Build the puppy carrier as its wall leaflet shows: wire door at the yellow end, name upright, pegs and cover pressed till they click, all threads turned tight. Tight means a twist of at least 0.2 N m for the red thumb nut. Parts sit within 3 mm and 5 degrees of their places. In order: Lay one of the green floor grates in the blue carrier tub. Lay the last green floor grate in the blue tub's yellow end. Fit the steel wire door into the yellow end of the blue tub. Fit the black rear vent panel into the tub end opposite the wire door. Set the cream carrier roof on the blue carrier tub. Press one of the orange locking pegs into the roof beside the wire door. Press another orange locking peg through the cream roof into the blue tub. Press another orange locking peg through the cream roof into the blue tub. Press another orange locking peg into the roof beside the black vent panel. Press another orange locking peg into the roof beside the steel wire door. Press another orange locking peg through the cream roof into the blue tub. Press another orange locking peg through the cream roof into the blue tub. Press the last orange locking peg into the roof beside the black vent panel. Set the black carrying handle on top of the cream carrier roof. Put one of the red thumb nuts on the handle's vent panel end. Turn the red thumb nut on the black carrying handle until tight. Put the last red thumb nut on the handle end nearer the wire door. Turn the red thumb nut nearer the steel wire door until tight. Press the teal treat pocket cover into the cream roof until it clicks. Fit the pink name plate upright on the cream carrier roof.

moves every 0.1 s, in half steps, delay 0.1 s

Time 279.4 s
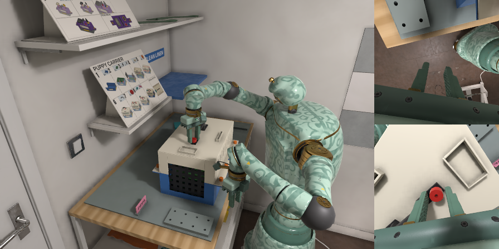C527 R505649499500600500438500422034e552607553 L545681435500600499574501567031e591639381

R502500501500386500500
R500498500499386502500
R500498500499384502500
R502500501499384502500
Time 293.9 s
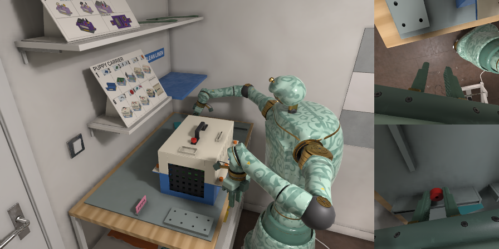C527 R514703661475596515471508405025e599641649 L545681435500600499574501567031e591639381

R539478395514480473500
R539476395514480475500
R536468398512484481500e474472490 Le500498500
R530456403510488488500e476468489
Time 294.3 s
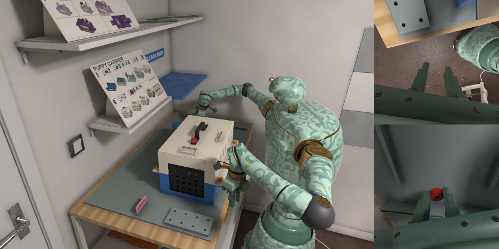C527 R522698638489597523488522403025e596637648 L545681435500600499574501567031e591639381

R527438406507494498500e480470490
R525424407505500506500e482466489
R522412411502504513500
R517404413501506519500
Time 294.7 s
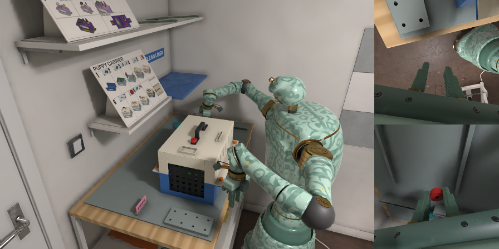C527 R527683618487595528490527404025e592630646 L545681435500600499574501567031e590639381

R517398413500508521500
R518396411500508523500
R517400413500508523500
R517400413502508521500
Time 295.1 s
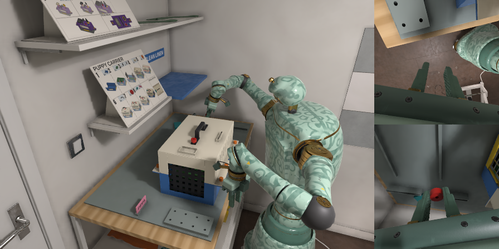C527 R530661600472591530480525405025e587618640 L545681435500600499574501567031e590639381

R517400413502508521500
R513402412500508521500
R507418410497506518500
R501440411494506513500
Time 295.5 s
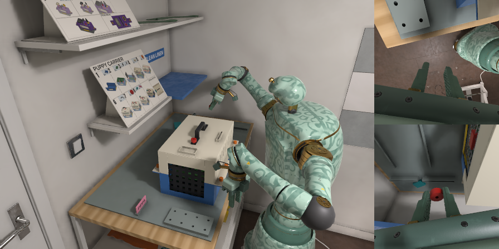C527 R533640581460585533471522407025e580602628 L545681435500600499574501567031e590639381

R492466414490506505500
R484488420485504500500
R477510420483502495500
R469524420481502492500
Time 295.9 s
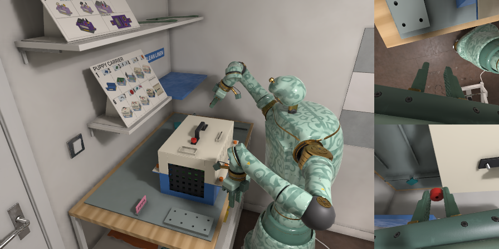C527 R530634562458587528466514407025e570598615 L545681435500600499574501567031e590639381

R466534417480502490500
R465538421479502488500
R472532438482500491500
R483522460487500494500
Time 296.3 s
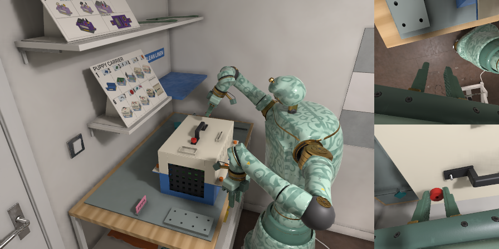C527 R523641545466593516465504406025e559604605 L545681435500600499574501567031e590639381

R493512481
R497504495
hold
hold
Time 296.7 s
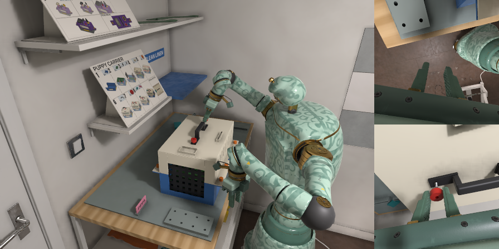C527 R521643541468594512465500406025e557606603 L545681435500600499574501567031e591639381

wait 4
R501498502
hold
hold
hold
R501504498
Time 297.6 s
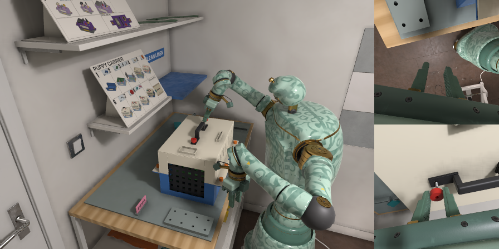C527 R521643542468594512465500406025e557606604 L545681435500600499574501567031e591639381

R501510496
R501510496
R501506498
R502506501
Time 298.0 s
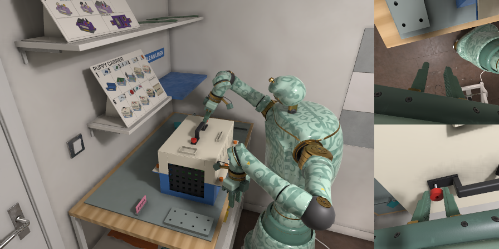C527 R521645541468594512465500406025e556607603 L545681435500600499574501567031e591639381

R502508501
hold
hold
R502500501
R502498501
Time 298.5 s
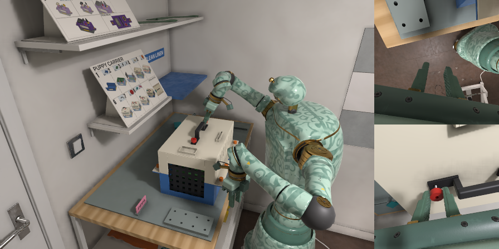C527 R521646541467594512465500406025e556607603 L545681435500600499574501567031e591639381

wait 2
R500500500
R500502500
R500506500
R502506501
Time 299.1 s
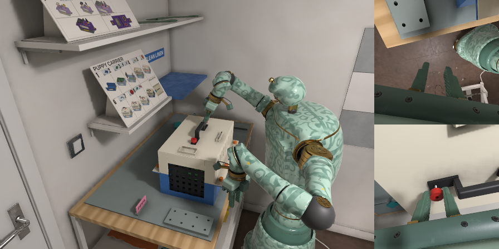C527 R521646541468594512465500406025e556607603 L545681435500600499574501567031e591639381

R502504501
R502502501
R502502501
R502504501
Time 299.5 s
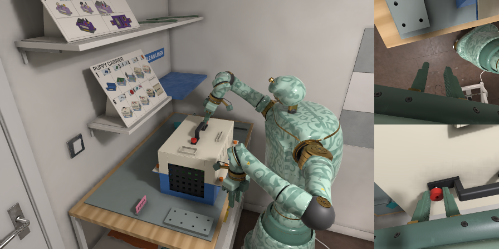C527 R521647541468594512465500406025e556608604 L545681435500600499574501567031e591639381

R500506500
R500506500
R502504499
R502506501
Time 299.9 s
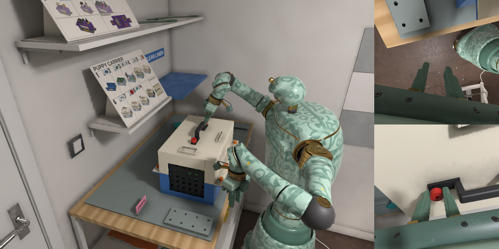C527 R521648541468594512465500406025e555608604 L545681435500600499574501567031e591639381

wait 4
R502504501
hold
R504504501
hold
R502506499
R503506497
R502504499
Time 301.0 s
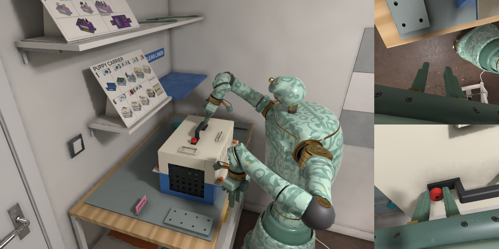C527 R521648541467594513465500406025e555608604 L545681435500600499574501567031e590639381

R501504498
hold
R498506499
hold
R499504502
R498506501
R499506504
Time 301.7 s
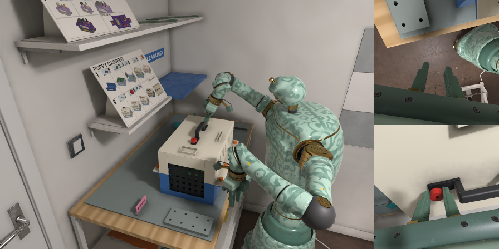C527 R521648541467594512465500406025e556608604 L545681435500600499574501567031e591639381

hold
R501506504
R503506505
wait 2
R505506504
R508506502
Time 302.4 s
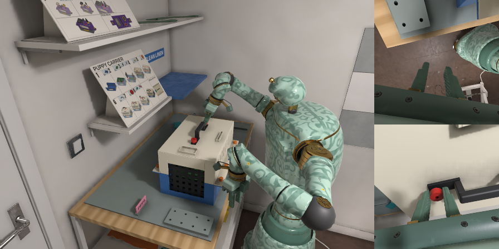C527 R521648541467594512465500406025e556608604 L545681435500600499574501567031e591639381

hold
R506506500
R507504498
hold
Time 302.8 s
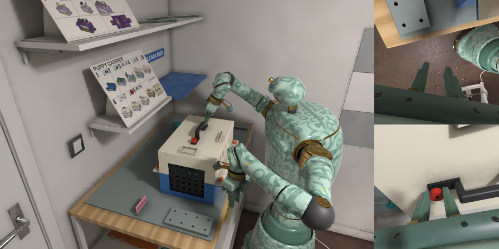C527 R521648541467594512465500406025e556608604 L544681435500600499574501567031e590639381

R506506495
hold
R504504493
R502504492
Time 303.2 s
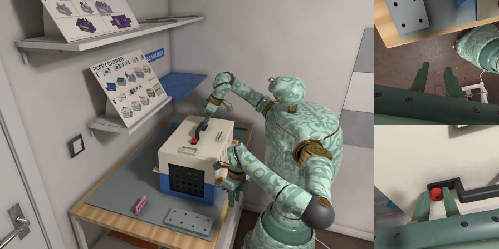C527 R521648541467594513465500406025e555608603 L545681436500600499574501567031e590639381

R500504494
hold
R499504498
R498504499
R496506501
